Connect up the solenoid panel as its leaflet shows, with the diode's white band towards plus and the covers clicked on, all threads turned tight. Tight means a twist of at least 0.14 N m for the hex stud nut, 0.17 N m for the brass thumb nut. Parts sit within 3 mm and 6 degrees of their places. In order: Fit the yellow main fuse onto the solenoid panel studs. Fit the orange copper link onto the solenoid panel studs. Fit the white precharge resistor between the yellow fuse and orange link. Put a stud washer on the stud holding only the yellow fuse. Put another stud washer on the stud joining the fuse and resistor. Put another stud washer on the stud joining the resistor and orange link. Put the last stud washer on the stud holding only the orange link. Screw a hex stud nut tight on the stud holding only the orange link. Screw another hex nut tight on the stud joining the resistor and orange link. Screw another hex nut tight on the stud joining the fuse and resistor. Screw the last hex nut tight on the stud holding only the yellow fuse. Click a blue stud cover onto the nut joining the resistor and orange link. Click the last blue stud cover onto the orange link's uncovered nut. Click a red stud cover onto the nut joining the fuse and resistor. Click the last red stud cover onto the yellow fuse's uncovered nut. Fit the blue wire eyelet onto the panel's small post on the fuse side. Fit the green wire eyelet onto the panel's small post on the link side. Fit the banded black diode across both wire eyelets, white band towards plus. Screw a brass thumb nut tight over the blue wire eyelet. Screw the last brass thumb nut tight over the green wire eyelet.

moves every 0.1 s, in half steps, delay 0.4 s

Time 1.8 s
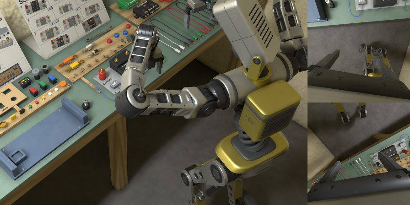C550 R556775593500600500413500450110e627731599 L502792530500600500587500550110e492743459

hold
B500500503
B500500512
B500500524
L500500498 B500500537
R498500498 B500500547
L500500498 B500500556
B500500564
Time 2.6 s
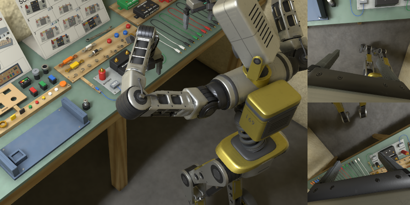C550 R554775592500600500414500448110e625731600 L501792528500600500585500552110e492743457

L500500498 B500500570
R500500498 B500500574
B500500576
B500500575
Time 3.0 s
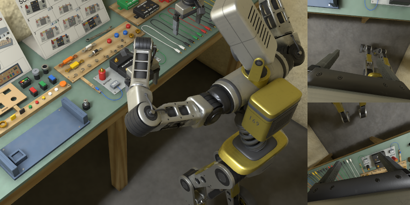C550 R541775583500600500423500436110e612731601 L499792511500600500576500565110e500744442

B500500573
B500500570
B500500564
B500500556
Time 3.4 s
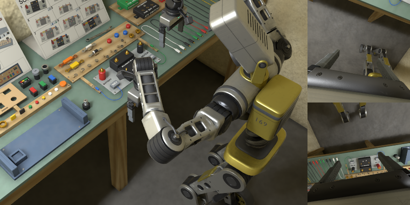C550 R525775566500600500440500420110e590731600 L500792487500600500560500580110e517744420

B500500547
R500500502 B500500537
L498500502 B500500526
R500500502 B500500514
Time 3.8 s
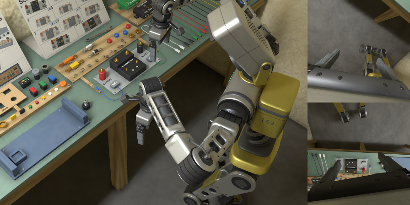C550 R514775548500600500458500409110e570731595 L507792465500600500542500591110e537744403

R501500504 B503500507
B513500513
B528501529
R493502497 B541502544
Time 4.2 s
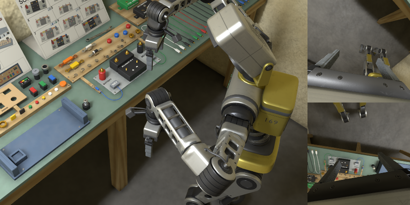C550 R510775538500600500467500405110e560731590 L511792456500600500532500595110e550744396

B551502555
L500500498 B557503561
B559503564
B558503562
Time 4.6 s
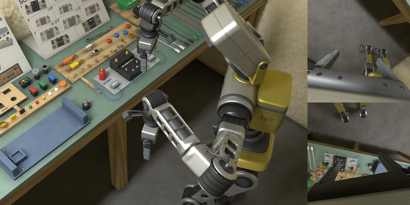C550 R501775535500600500473500404110e551731590 L507792452500600500526500596110e550744395

B552503556
B543503547
L502500500 B531502534
B517500519
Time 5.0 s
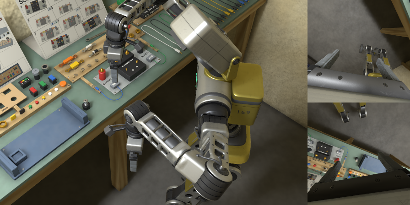C550 R473775521500600500492500400110e513731584 L494792441500600500508500600110e548744392

hold
R505498505 L503498504
hold
hold
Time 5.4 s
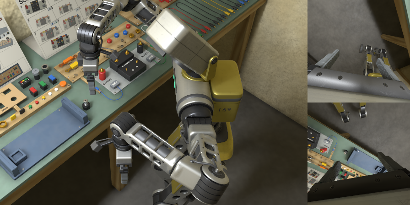C550 R455775507500600500505500400110e483731574 L486792431500600500495500600110e546744390

hold
hold
R500500500
hold
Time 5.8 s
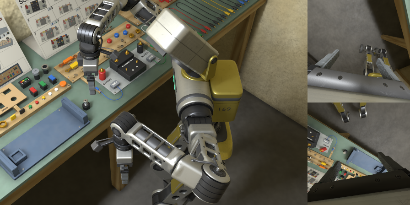C550 R455775508500600500505500400110e482731574 L487792431500600500495500600110e546743390

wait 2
R498500500
R491502505498508500500
R478506515496520501500e491514518
R460512530492536499500e484528531
R442520545490550498500e482538543
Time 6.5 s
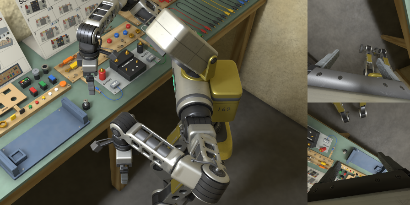C550 R455775508500600500505500400110e482731574 L487792431500600500495500600110e546743390

R428528562488564498500e482548553
R421538579487578496500e483558563
R416554598489588494500e486568569
R417568616491596491500e493574572
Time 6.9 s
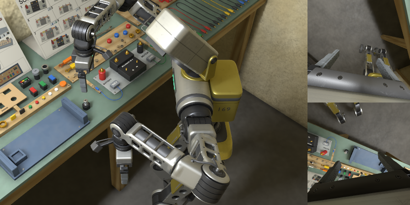C550 R448777513500600496485496401110e480734578 L487792431500600500495500600110e546743390

R423580631495604491500e503576574
R435590645498606488500e511578573
R453596653502604488500e521570570
R469596656506602489500e530564566
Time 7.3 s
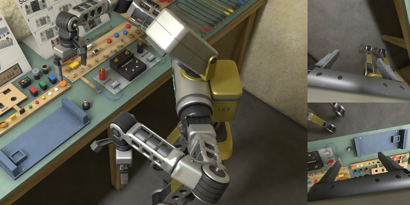C550 R431787532499599488430490429110e476747591 L487792431500600500495500600110e546743390

R487590650509594491500e531558558
R499582638509582493500e532548550
R508568620511570494500e533540542
R515552595509554495500
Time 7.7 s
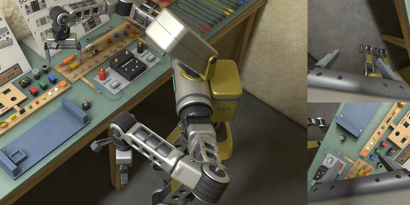C550 R418807564497599489400498501110e478764607 L487792431500600500495500600110e546743390

R514536567508538497500
R508520537506520497500
hold
R500500500500500500500
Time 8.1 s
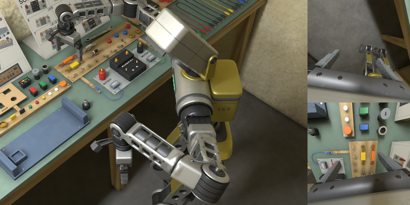C550 R419825595499600498420501560110e487776620 L487792431500600500495500600110e546743390

hold
hold
R500516500500500500460
R500532498500500500460
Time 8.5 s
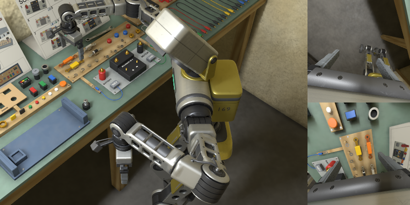C550 R420828600500600500426500567110e488777621 L487792431500600500495500600110e546743390

R500542498500500500460
R500544498500500500462
R500544500
R500542500
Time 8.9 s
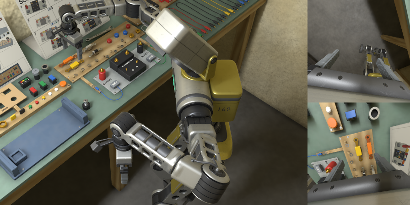C550 R420830600500600500426500567074e489777621 L487792431500600500495500600110e546743390

R500540500
R500536498
R502530498
R500522500
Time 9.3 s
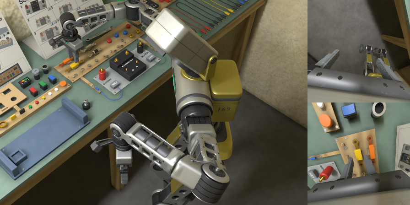C550 R420839599500600500426500568032e489781621 L487792431500600500495500600110e546743390

R500512500
hold
hold
R500498500500500500468
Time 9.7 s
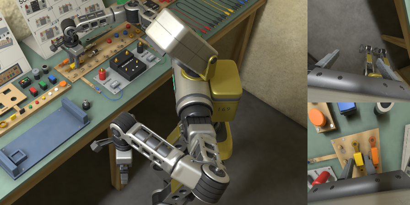C550 R420847599500600500426500567032e488784621 L487792431500600500495500600110e546743390

hold
hold
R500500500
R500498500
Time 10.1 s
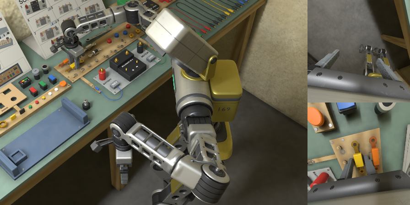C550 R420848599500600500426500567031e488784620 L487792431500600500495500600110e546743390

R500480500
R506462499
R534458495
R563464490
R581468488500500500500
R587470485
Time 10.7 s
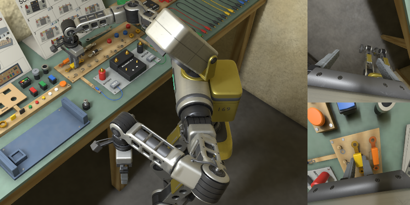C550 R420846599500600500426500567021e488784621 L487792431500600500495500600110e546743390

R587472485
R587474485
R587482485
R583490485
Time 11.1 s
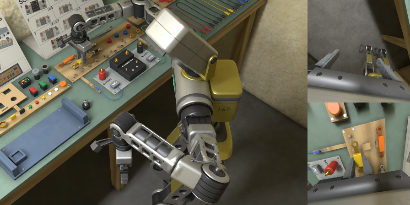C550 R431838597499600500426499567021e497781628 L487792431500600500495500600110e546743390

R565496488
R543498493
R522500497
hold
